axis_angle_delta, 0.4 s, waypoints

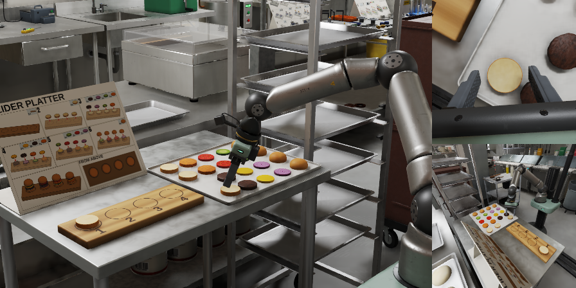R 632 45 51, 29 20 -94, 57 -82 0, 66. Camera -555 1243 725, 68 -66 -32, -69 -72 0

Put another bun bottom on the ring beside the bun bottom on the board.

position: 0.0 0.0 -3.1; rotation: 0.44 0.59 -0.67 0.4
